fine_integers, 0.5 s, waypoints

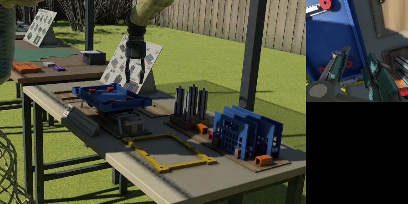R 654 -65 187, 0 0 -100, 87 -49 0, 40. Base. Camera -112 -1554 562, 48 83 -27, 87 -49 5
65401,-6533,18698,-27111,-15854,-87,4002,0,0,0

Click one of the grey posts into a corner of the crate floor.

75675,-12752,21748,-30529,-7651,-99,4002,2,3,-3
